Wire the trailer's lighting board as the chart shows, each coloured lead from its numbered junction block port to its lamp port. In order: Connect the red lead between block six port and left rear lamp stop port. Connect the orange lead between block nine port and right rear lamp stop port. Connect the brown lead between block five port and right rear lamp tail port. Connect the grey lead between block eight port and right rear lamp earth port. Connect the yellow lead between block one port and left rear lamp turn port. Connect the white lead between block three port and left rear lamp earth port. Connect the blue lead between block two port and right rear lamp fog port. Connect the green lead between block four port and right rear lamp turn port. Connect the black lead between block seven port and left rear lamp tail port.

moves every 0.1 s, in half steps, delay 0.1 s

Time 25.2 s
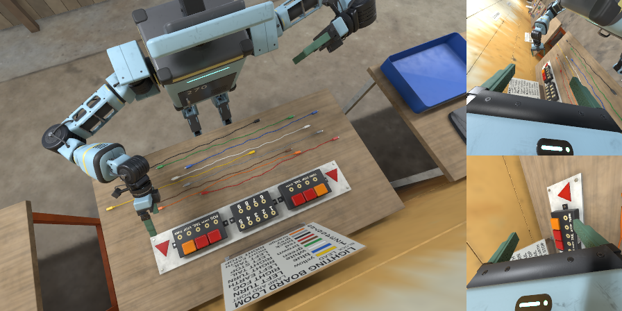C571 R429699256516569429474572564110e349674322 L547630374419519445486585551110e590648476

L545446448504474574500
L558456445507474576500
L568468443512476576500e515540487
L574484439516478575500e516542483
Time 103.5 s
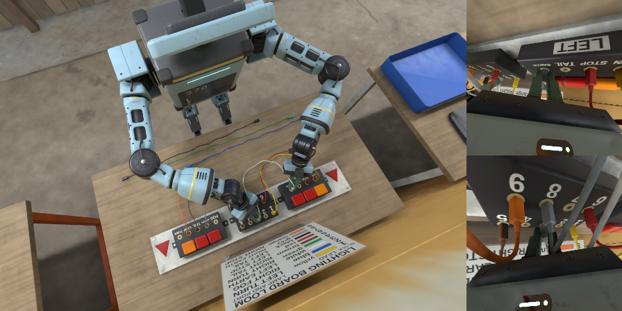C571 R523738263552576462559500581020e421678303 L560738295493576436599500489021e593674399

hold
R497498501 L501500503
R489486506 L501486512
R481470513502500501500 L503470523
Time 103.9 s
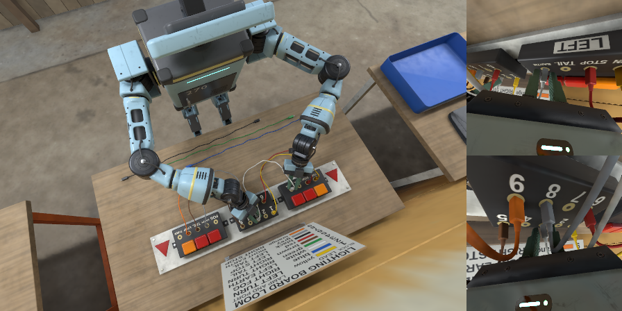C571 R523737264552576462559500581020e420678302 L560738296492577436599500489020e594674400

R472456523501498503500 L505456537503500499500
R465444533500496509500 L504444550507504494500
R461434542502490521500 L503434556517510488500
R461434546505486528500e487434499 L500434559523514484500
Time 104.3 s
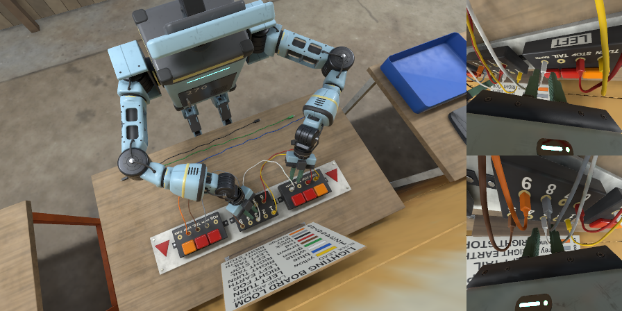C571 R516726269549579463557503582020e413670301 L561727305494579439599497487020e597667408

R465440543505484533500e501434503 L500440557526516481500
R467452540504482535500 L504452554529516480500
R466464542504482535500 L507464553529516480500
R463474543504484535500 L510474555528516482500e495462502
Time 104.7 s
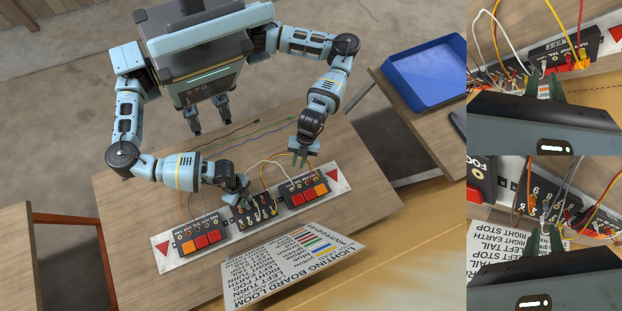C571 R508714279533590470544513589020e413658301 L562714317500590456596487474020e597658410

R463484543504482535500 L516484558528516482500e496466505
R460490544504482535500 L518490561529516480500e498478505
R458496545504484535500 L520496562529516480500
R456498544505484533500 L520500562529516480500
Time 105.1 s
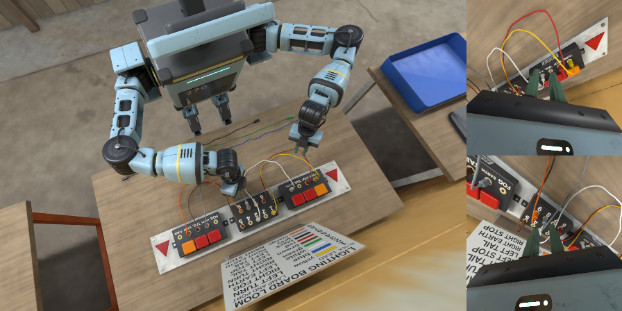C571 R499711288512596475528521594020e415652303 L565711330509596475589481459020e597652412

R454506543505484533500 L521506565529516480500
R454506543504484535500e515480507 L524506564526516481500
R455508541504482535500e515482507 L526508564526516481500
R452510542504482535500e515490505 L527512567529514480500
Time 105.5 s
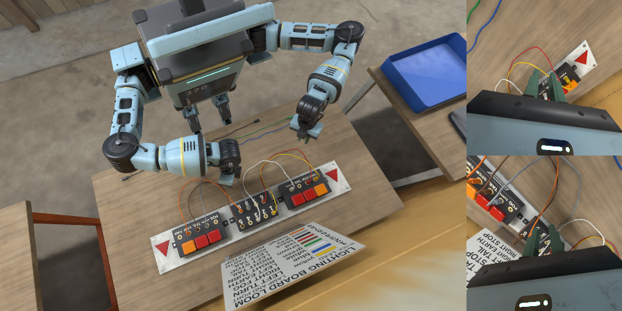C571 R489711297491597478510523597020e418648304 L570712344521598493580479444020e598651415

R452512542505484533500e515492505 L526512564529514480500
R452516542505484533500 L526516564529516480500
R452516542502484534500 L528518565526516481500
R452524544502484534500e522496505 L527522567526516481500
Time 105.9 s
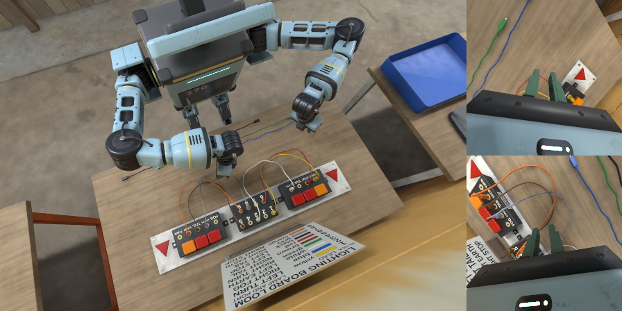C571 R478714306469593477491521597020e421647305 L576714359536593510569481430020e599651418

R454526543503484532500e530484511 L527524567527516479500
R452530542505484533500e533490510 L527532567527514479500e501506507
R452538542504484535500e539498511 L529540568528514482500
R452550542502484534500e550500516 L529550566528516482500
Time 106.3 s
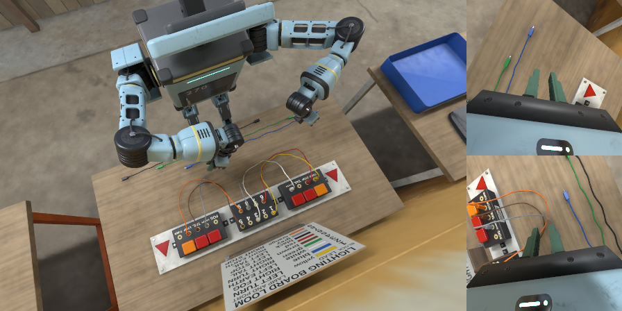C571 R467721316450583474474514596020e428645307 L582721374551583522558486420020e600653421

R452564542503484532500e551520512 L528564565526516481500
R455570541505486528500e544546505 L527570563523514482500
R460566535503490523500 L522566554520510485500
R469552525501492518500 L517552541514508489500
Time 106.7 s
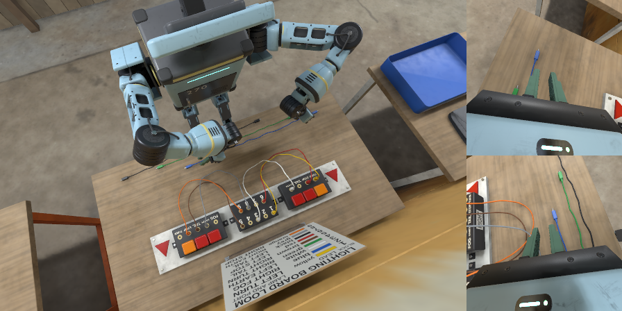C571 R457734325436570469461505592020e438653309 L588735388564570531547496412020e600661421

R478538519502492514500 L511538529510506492500
R488524512502494510500 L507524519507504494500
L503510508
R499502502
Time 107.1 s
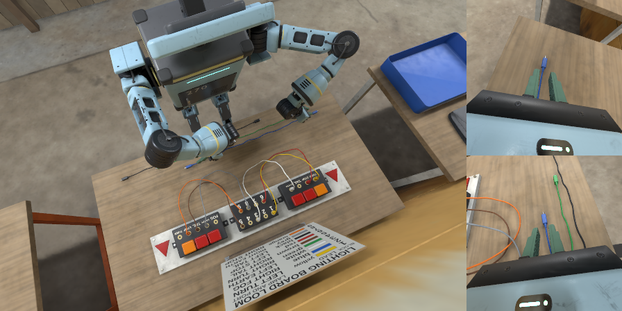C571 R452742328431564466456500590020e442659310 L591742394569564533543500410020e600664419

hold
hold
R490506493 L511506505500502500500
R477512487 L524512511
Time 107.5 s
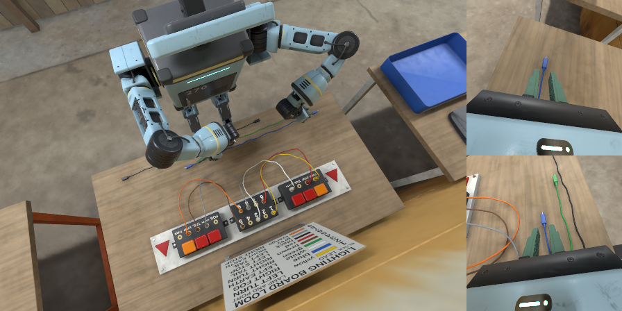C571 R452742328431564466456500590020e441659309 L591742394569564532543500410020e601664421

R468520483 L534518513502502501500e509512539
R463524479 L539522516e509520548
R464526482 L536526517500502500500e506524545
R472526485 L529526513e503526537
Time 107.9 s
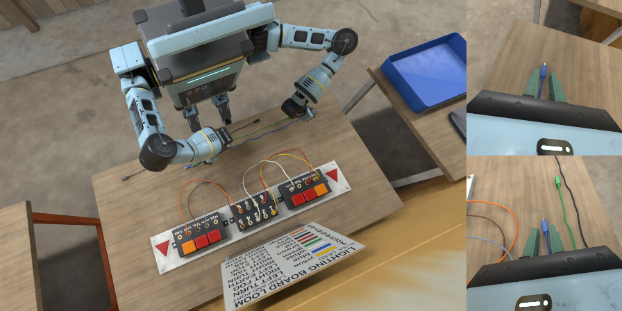C571 R444747324431564466456500590020e436661307 L599747398569565532542501409020e602668429

R483522490 L519522506e502520521
R494518495 L509520504e500516509
R498514499 L504514502e500512504
R500508500 L500508500e500510504
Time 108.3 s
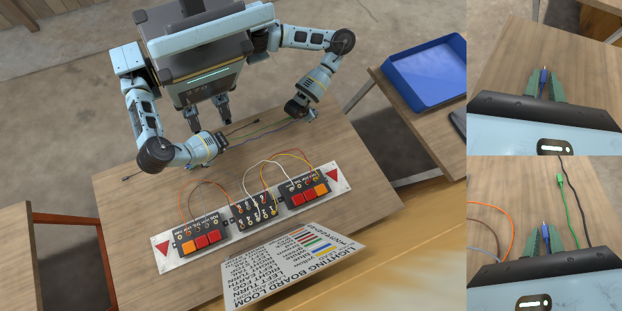C571 R442751323431564466456500590020e435663306 L602751399570564532542501409020e602672432

R500506500501500498500
hold
hold
R500506500500500500480 L500506500499500502480
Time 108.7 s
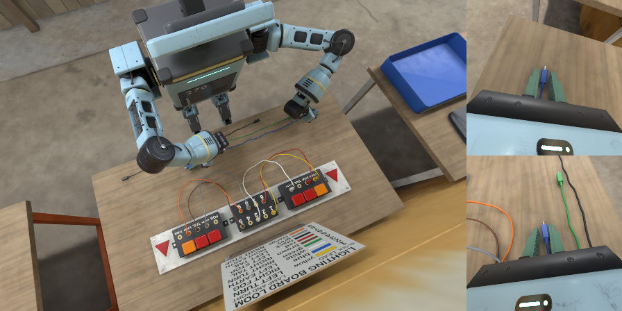C571 R442751323431564466456500590020e434663306 L602751399570564532542501409020e602673432

hold
R500506500501500498500
hold
R501498498502500496500 L502498496497500503500
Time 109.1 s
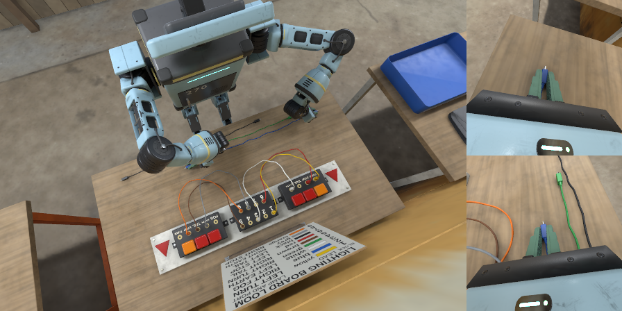C571 R442751323431564466456500590011e435664306 L602751399570564532542501409011e602673433

R502482496501500494500 L501482492496500505500
R504460491500500489500 L498460484492500507500
R506444487500500485500e462440496 L492444479489500510500
R503438479499500482500 L477438463484500510500
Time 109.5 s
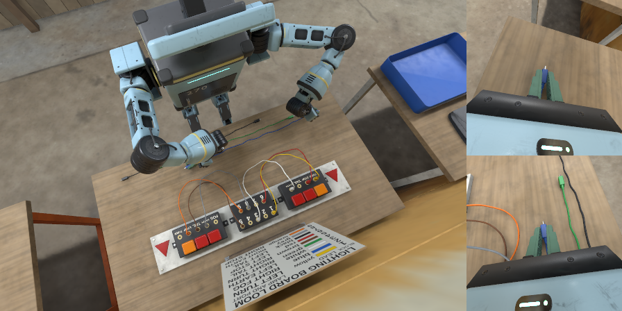C571 R443743321436570467456503590011e429655305 L601743396566570528542498409011e602670438

R499438469496500479500 L458438442482500511500
R494444460495500478500 L443444426480500511500
R493450457493500477500 L436450418478500510500
R491456456491500476500 L433456419476500509500e493472433
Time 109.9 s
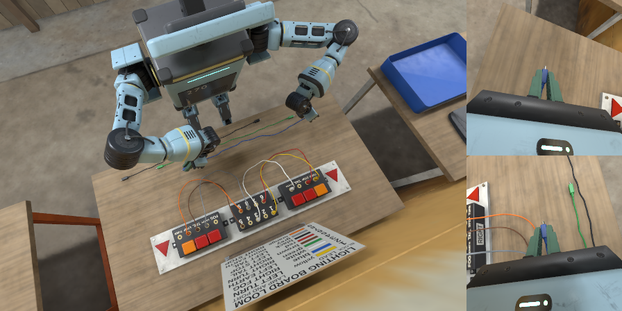C571 R442731313449578464458514590011e413643305 L590731381560578517542487410011e602665430

R491458456491500476500 L431460420476500509500
R493460457491500476500 L429462419476498509500
R497464459489500475500 L426466420475498511500
R498468460489502475500 L424468420475500511500e479480431
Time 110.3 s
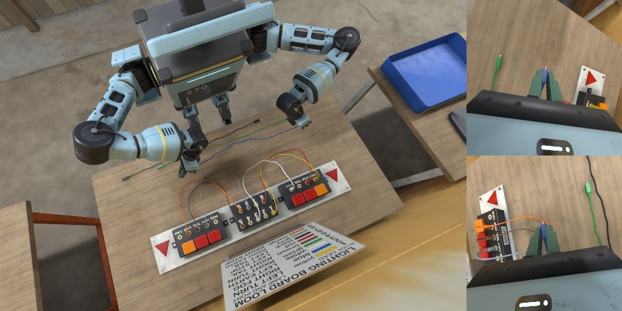C571 R441722303464584458462528588011e396637307 L574722363554584502544473415011e599660414

R501470463490502474500 L422472421473500512500e474480431
R505474465489500471500e438494516 L419476422471500511500e471486432
R507478466489500471500e439506514 L416478423470500513500e470494436
R512482468490502469500e438528507 L416482424469500515500e466496439
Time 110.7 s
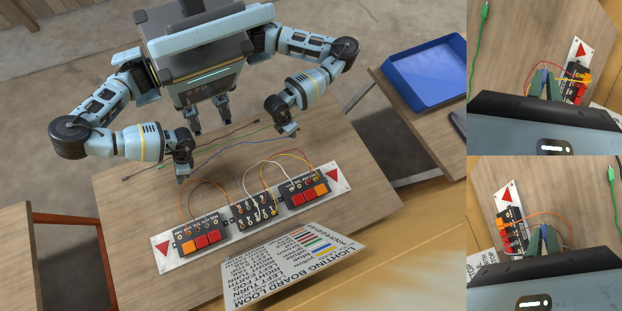C571 R442716296482586452470542586011e382637310 L556717345547587483548459422011e593657399

R514488469489502466500e438538507 L414486424467498514500
R519490469489502466500 L419488422467498516500
R523492469492504464500 L428492421468498518500
R530490468493504462500 L440492418469498521500
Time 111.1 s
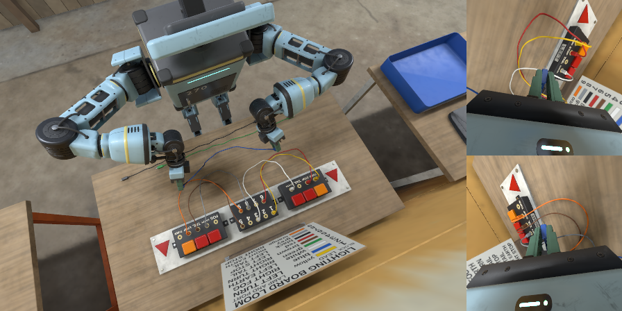C571 R446714289504584446486554583011e371644311 L538714328537585463555448435011e585658386

R533492467495506463500 L451494419470496524500
R535496467499508462500 L465494418471494524500e485520480
R537496466501508463500 L475496419471492524500e491518487
R539496467503510464500 L485496421473490525500
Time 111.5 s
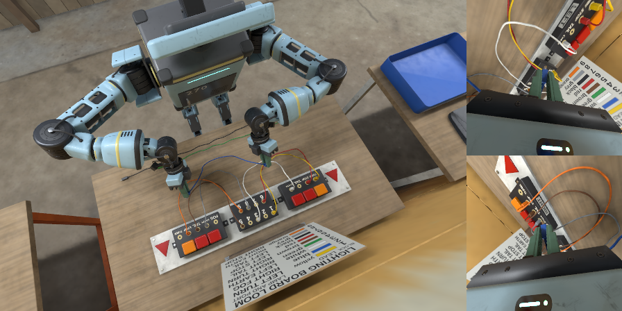C571 R454712281524580445506556583011e366649312 L529713310524581446568446450011e581662381

R541498468506512463500 L493498422477490527500
R543500469508512464500 L502500422479488528500
R541502468509514467500 L507500422481488528500
R543502467510514467500 L506502424484486530500
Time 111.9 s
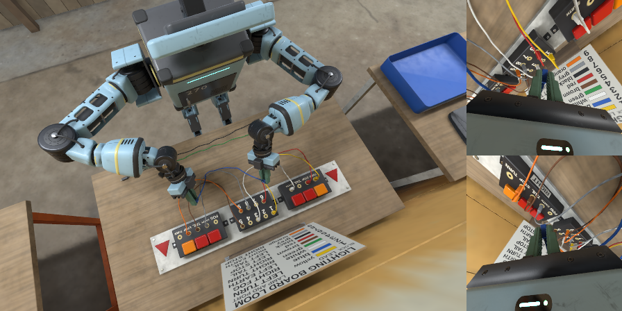C571 R463712274539574446529546584011e366654311 L528713292513575436582455465011e579669379

R543504467514516469500e518514489 L507506426486486531500e489526491
R539510467518516471500e521512488 L508510429488484532500e486526487
R538514469519516472500 L509514432490484533500e482530485
R534524469522516475500 L510528439497484531500
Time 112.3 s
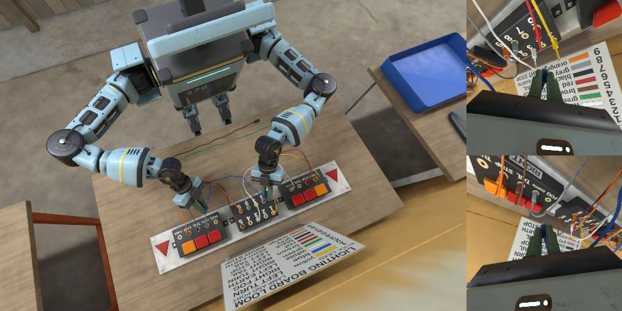C571 R472715267549572450547526584011e371658308 L529715277503572431594475478011e575675375

R530534468526516481500 L511534446503484532500
R523548473528514486500 L510550458509486528500
R518554480526510492500 L509556471511490525500
R511552485518508495500 L506554483508494517500
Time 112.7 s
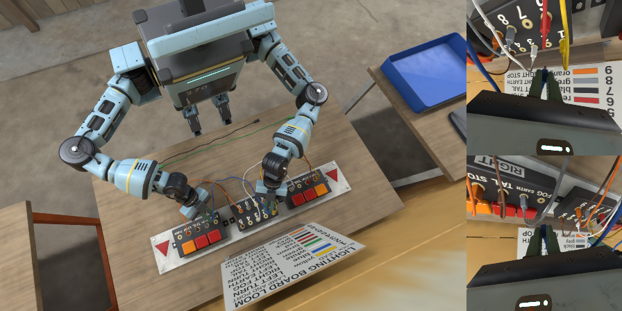C571 R478724261552575460558503581011e378663305 L530725267494575435599497488011e570682371

R503542493 L505542494
R498526499 L503528499
R499512502
hold
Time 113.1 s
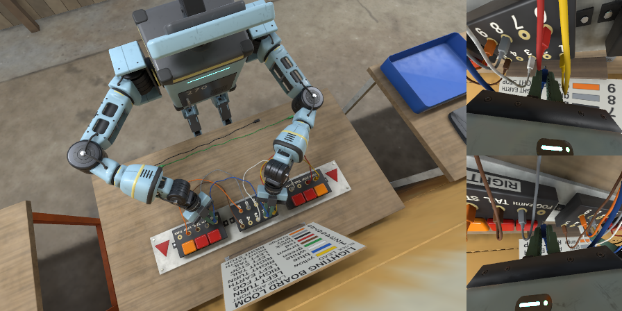C571 R478731261552576461560500580011e379666304 L531731266493576435599500489011e568686371

L500500500
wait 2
R499508497 L499508502
R499518497 L499516502
R499520497e505502498 L502520501
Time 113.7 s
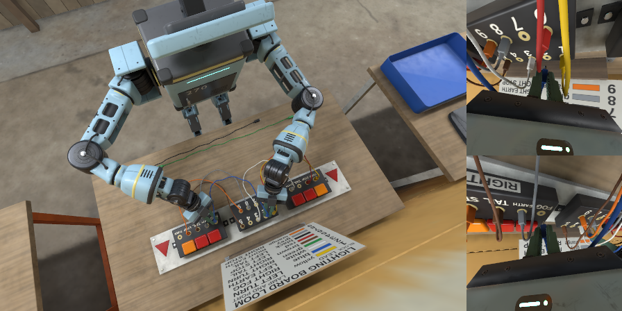C571 R478732260552576461560500580011e380667304 L531733267493576435599500489011e568687371

R501518498 L500518500
R500516500 L500516500
R500518500 L500516500
R498520499 L500520500e498502499
